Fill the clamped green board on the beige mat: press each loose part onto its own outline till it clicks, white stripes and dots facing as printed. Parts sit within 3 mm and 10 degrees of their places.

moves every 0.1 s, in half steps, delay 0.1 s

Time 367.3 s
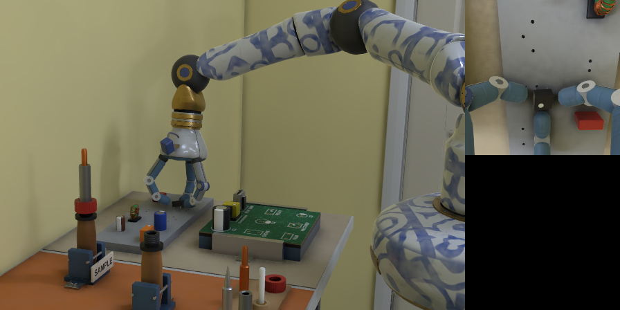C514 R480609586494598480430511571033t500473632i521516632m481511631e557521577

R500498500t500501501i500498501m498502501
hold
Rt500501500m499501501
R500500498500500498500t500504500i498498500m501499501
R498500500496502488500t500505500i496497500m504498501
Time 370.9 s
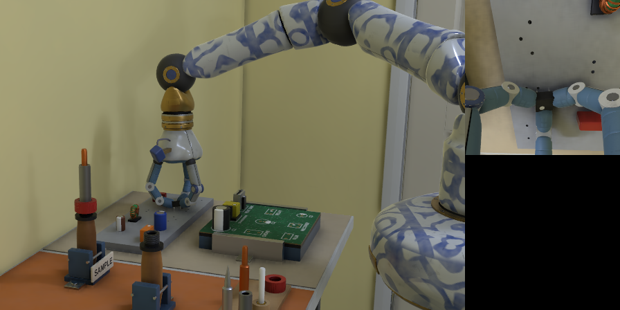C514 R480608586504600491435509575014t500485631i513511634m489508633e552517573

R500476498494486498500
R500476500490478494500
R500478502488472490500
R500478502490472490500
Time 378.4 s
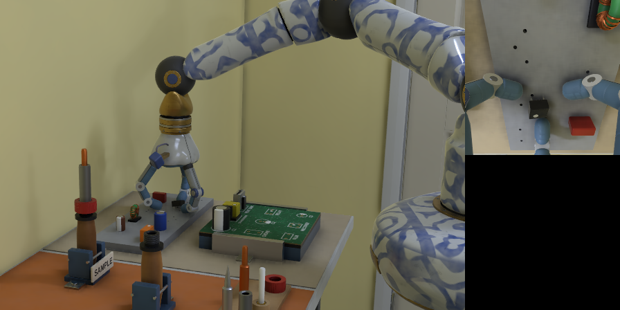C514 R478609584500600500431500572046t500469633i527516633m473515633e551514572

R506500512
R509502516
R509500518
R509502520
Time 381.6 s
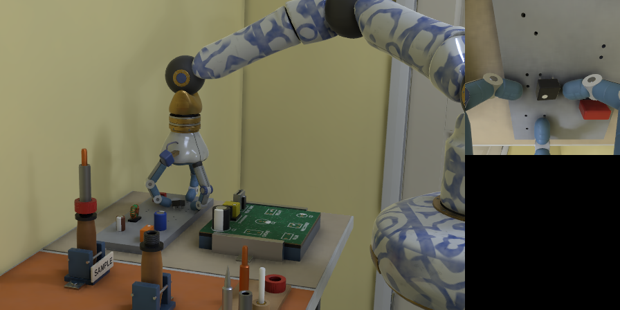C514 R481609590500600500431501572046t500469633i527516633m473515632e554514574

R508496500
R484502505
R494502500
R514496495
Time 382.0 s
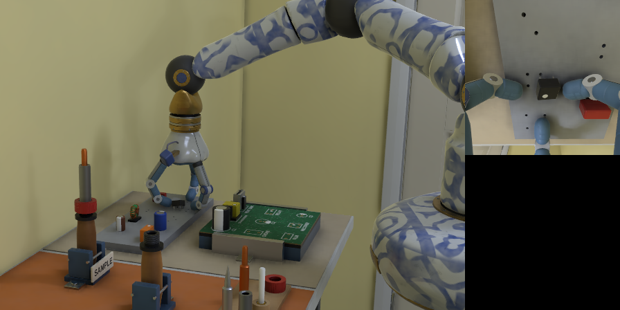C514 R482609589500600500431501572046t500469633i527516633m473515632e554514574

R506496500
R482502505
R480506505
hold
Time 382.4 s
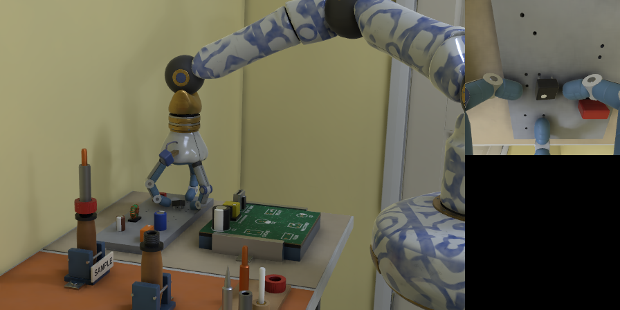C514 R480609590500600500431501572046t500469633i527516633m473515632e553515573

hold
R506500498
R510500496
R512498496
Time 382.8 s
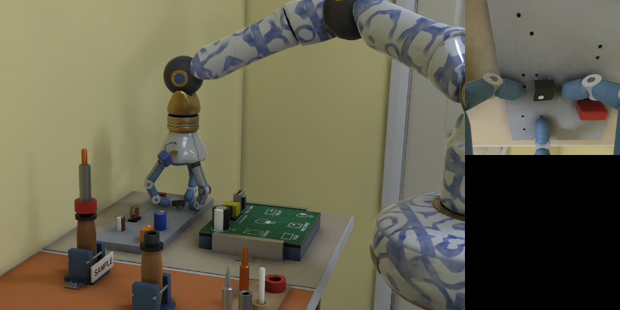C514 R482610589500600500431500572046t500469633i527515633m473515632e554514574

hold
R504500500
R502500500
hold
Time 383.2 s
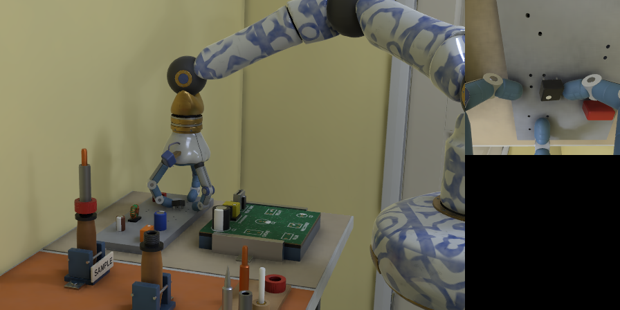C514 R483610589500600500431500572046t500469633i527515633m473515632e555514574

hold
hold
hold
hold
hold
hold
R502498500
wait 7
R500498498
hold
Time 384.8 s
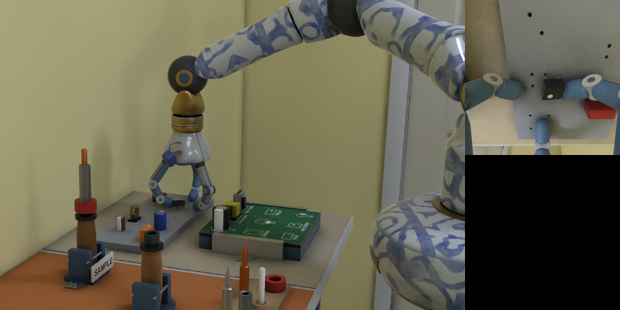C514 R483609589500600500431500572046t500469633i527515633m473515632e555513574

hold
R502500500
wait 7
R502498500
hold
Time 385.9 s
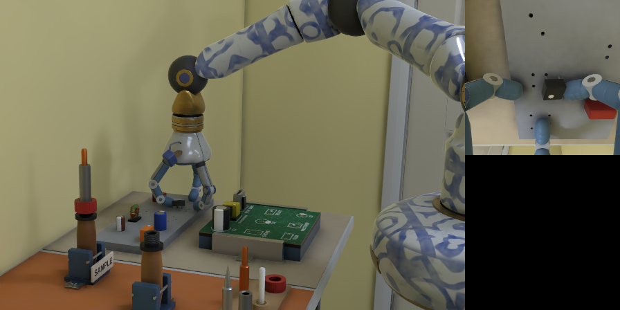C514 R483609589500600500431500572046t500469633i527516633m473515632e556513574

hold
Ri499499499
hold
R502500498
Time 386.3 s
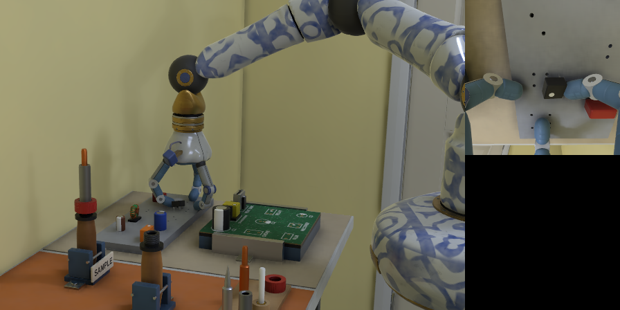C514 R483609589500600500431500572046t500469633i528516633m473515632e556513574

Ri498499499
hold
hold
hold
Ri498498499
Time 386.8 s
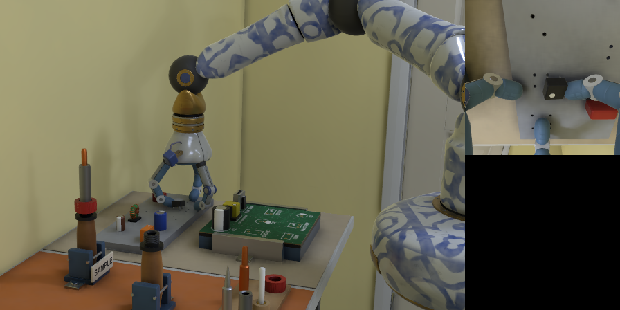C514 R483609589500600500431500572046t500469633i527516633m473515632e556513574

R502498500
Ri498497499
hold
hold
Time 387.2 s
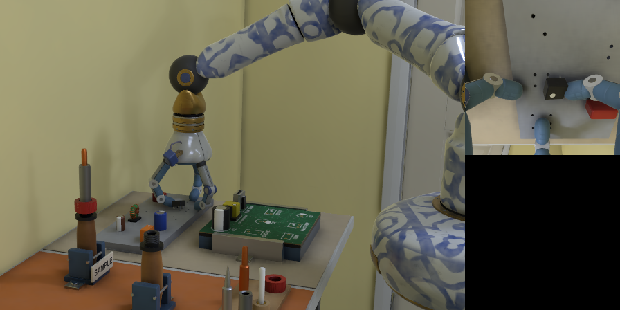C514 R483609589500600500431500572047t500469633i527516633m473515632e556513574

hold
hold
Ri498497499
hold
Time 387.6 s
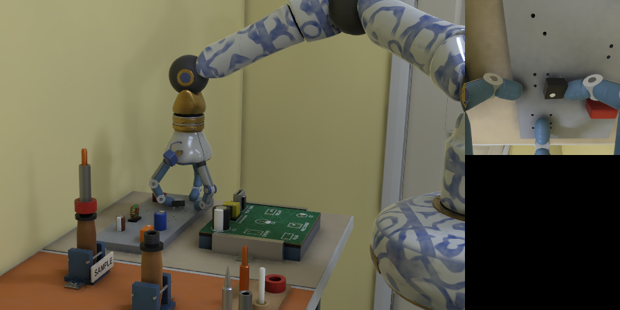C514 R483609589500600500431500572046t500469633i527516633m473515632e556513574

hold
Ri497496499
hold
hold
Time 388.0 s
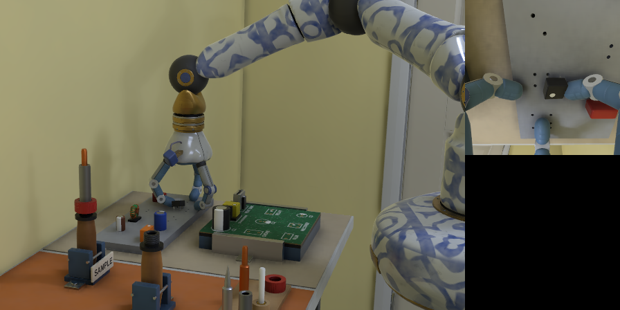C514 R483609589500600500431500572046t500469633i527516633m473515632e556513574

hold
hold
hold
hold
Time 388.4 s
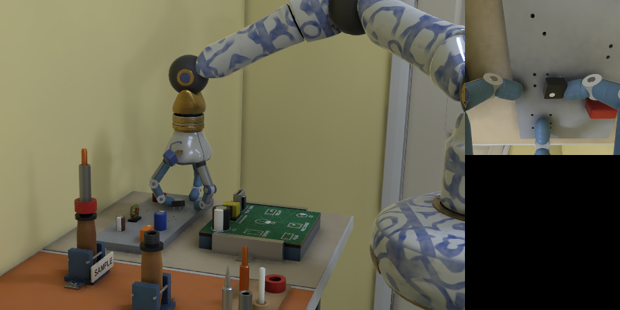C514 R483609589500600500431500572046t500469633i527516633m473515632e556513574

hold
hold
hold
hold
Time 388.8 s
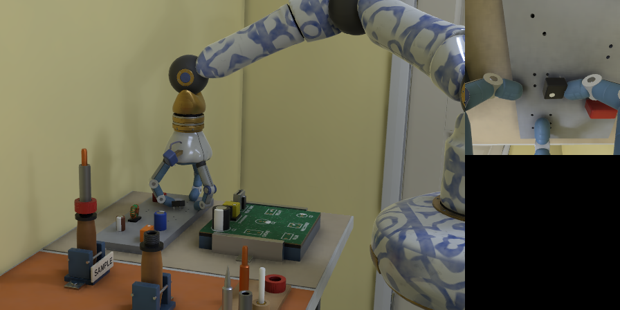C514 R483609589500600500431500572046t500469633i527516633m473515632e556513574

hold
hold
Ri497496498
hold
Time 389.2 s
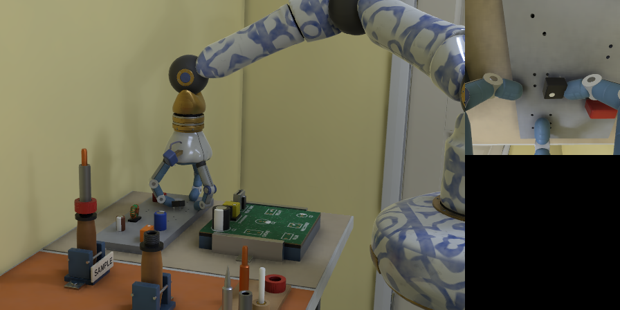C514 R483609589500600500431500572046t500469633i527516633m473515632e556513574

hold
hold
hold
Ri497497498
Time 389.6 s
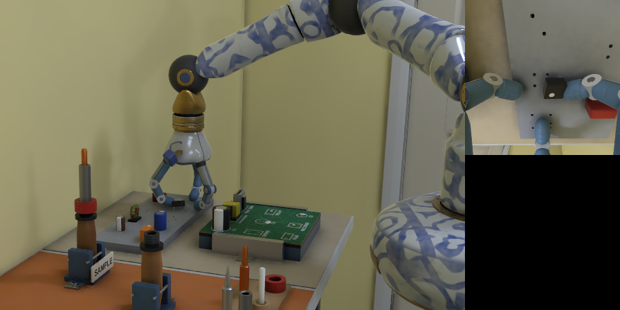C514 R483609589500600500431500572046t500469633i527515633m473515632e556513574

hold
hold
hold
hold
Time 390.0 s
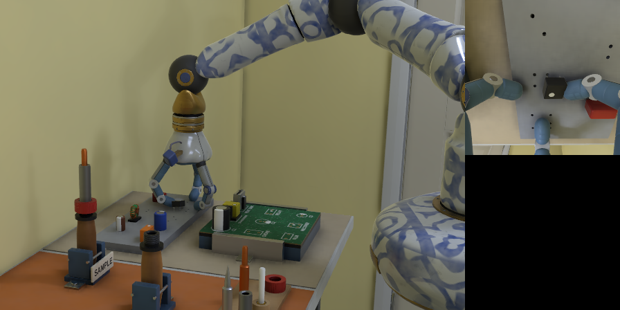C514 R483609589500600500431500572046t500469633i527515632m473515632e556513574

hold
hold
hold
hold
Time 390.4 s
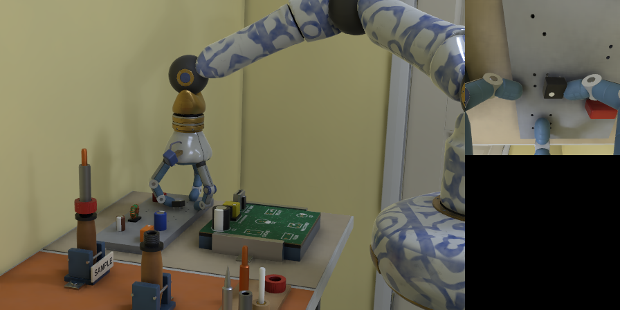C514 R483609589500600500431500572046t500469633i527515632m473515632e556513574

Ri497497499
hold
hold
hold
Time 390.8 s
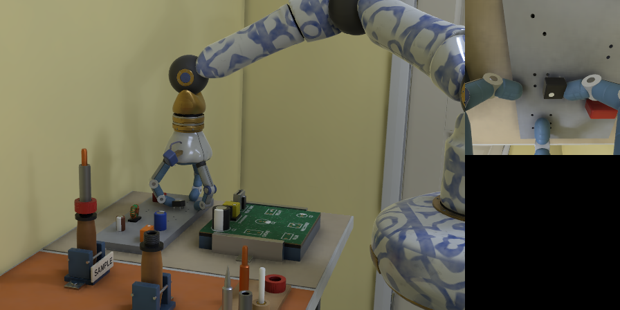C514 R483609589500600500431500572046t500469633i527515632m473515632e556513574

hold
hold
Ri498497499
hold
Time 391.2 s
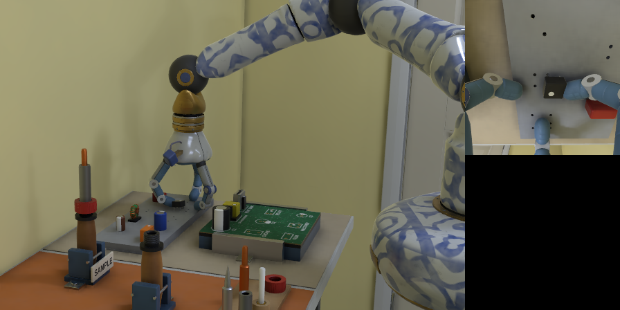C514 R483609589500600500431500572046t500469633i527515632m473515632e556513574

Ri498498499
hold
hold
hold
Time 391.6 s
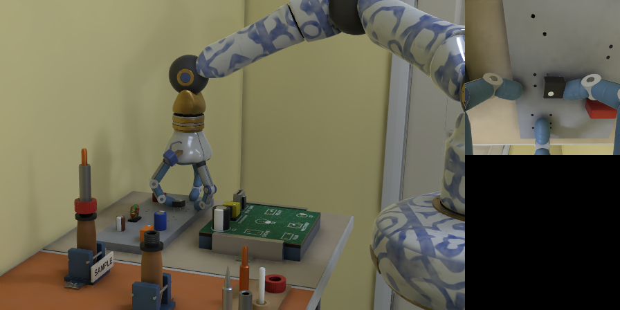C514 R483609589500600500431500572046t500469633i527515632m473515632e556513574

hold
Ri499499500
hold
hold
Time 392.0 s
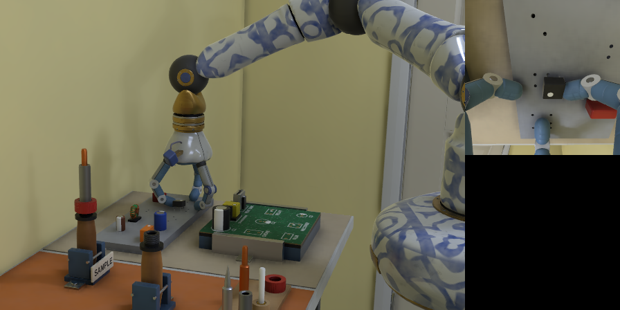C514 R484609589500600500431501572045t500469633i526515632m473515632e556513574

Ri501501500
hold
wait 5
R502498500
hold
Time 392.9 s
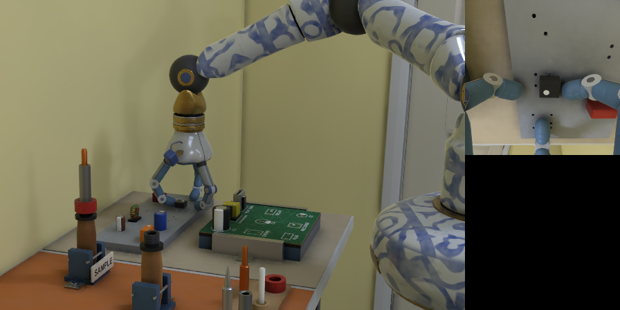C514 R484609589500600500431500572046t500469633i527515632m473515632e556512574

hold
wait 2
R500498498
hold
hold
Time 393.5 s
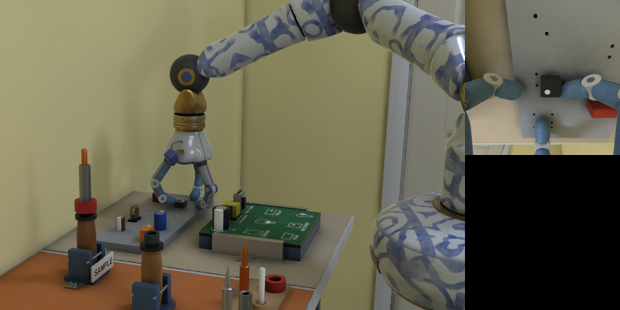C514 R484609589500600500431500572046t500469633i527515632m473515632e556512574

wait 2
R496500498t500503500i497498500m503498500
R492500496t500504500i496498500m504498500
R488500490500502500500i496498500m504498500
R487500486t500501500i499500500m501500500
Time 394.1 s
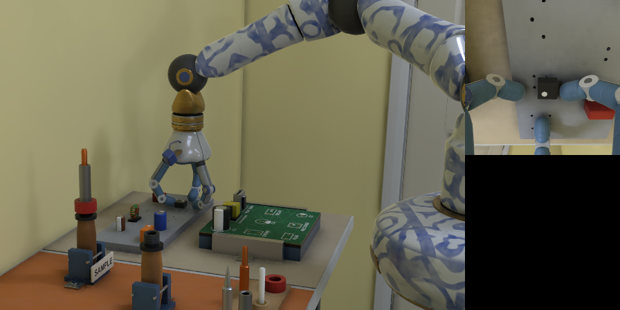C514 R483609588500600500431500572040t500472633i524514632m476514632e556512574

R489500484t500506497i493496496m507496496
R493500484500502500500t500502500i499499500m502499500
R495500486t500505498i493496497m507496497
R498500490t500509496i487493493m513493493
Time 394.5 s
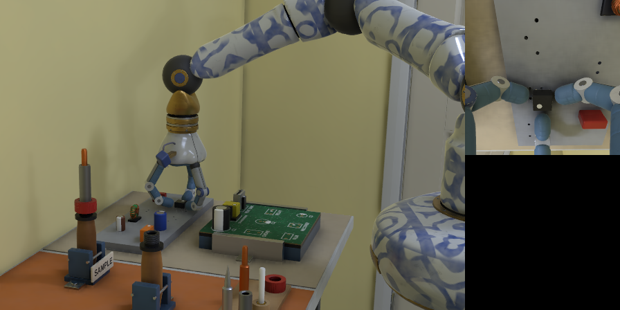C514 R481609585500600500432500573030t500476632i520511631m480511631e554512573

Rt500499501i502501502m498501502
R500498498
Rt500494504i508505505m491505505
Rt500498502i504502502m496502502
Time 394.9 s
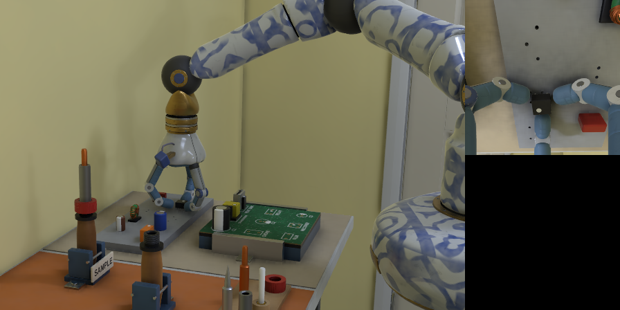C514 R481609584500600500432500573032t500475632i521512633m479512633e554512572

Rt500503500i497499500m503498500
R500500500500492498500t500508499i495497499
R502498498500486498500m505497499
R502498498500488500500i495497500m505497500
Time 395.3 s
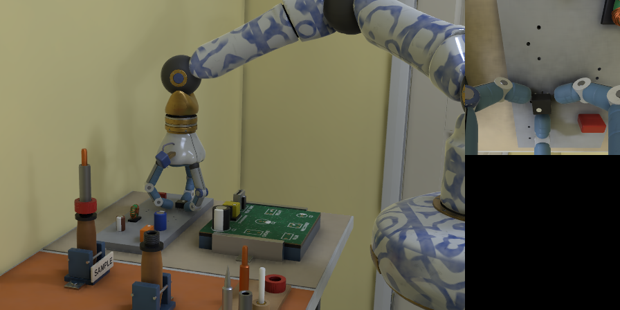C514 R481609584501600500428501570024t500481632i518510632m482510633e553512572

Rt500503500i496498500
R500500500i499500500m502499500
Rt500502498i494497496m506497496
Rt500507494i488493491m512493491
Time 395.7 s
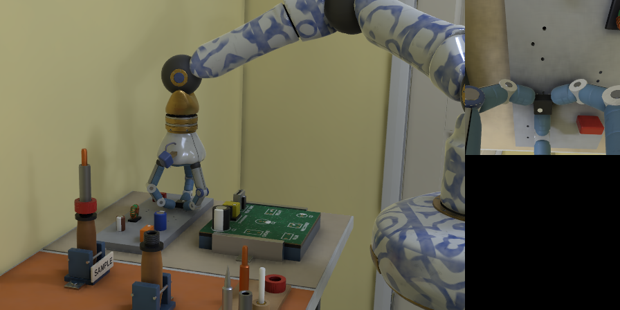C514 R481608584501600500427501568020t500483633i516510633m484509633e554512573

R500498500t500511491i483490486m517490486
R502490500i484490488m516492488
R506480498500496500500t500510493i484491488m515492489
R522468487500482500500
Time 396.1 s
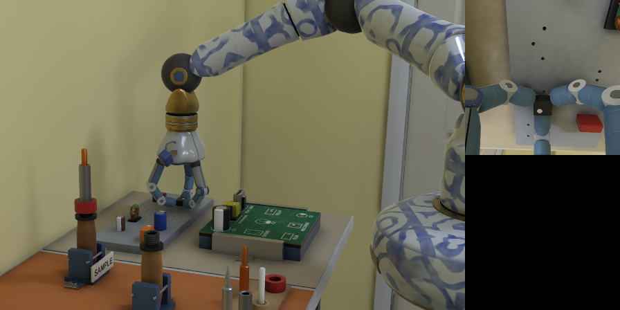C514 R481607584501600500426501568018t500483631i515509632m486508631e554511573

R539456477500466500500
R563452464498448500500
R582456453498432498500
R598468442500420498500
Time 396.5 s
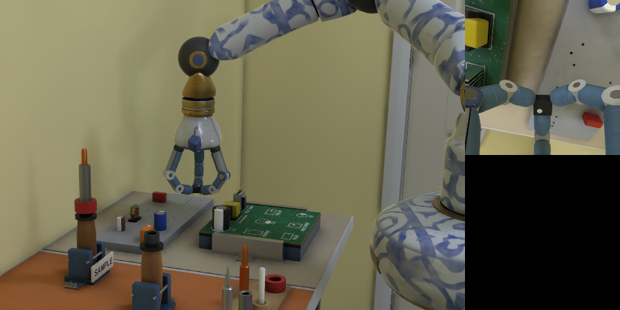C514 R493598577500600500408501538018t500483631i515509632m485508631e567500574

R606480436500412498500
R610492434498408498500
R610500436498408498500
R602510440498414498500
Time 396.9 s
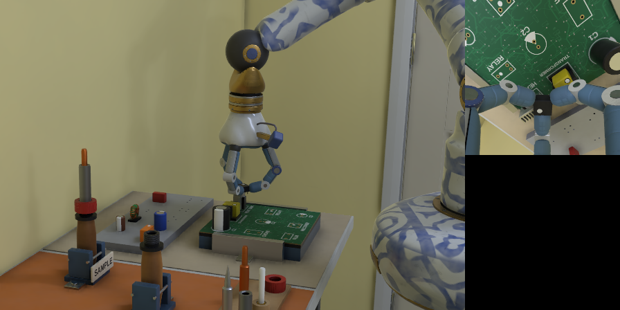C514 R513595565500600501401500483018t500483631i515509632m485508631e580492574

R592520445498422498500
R572528457498438498500
R555532468498454498500
R531528481498474498500
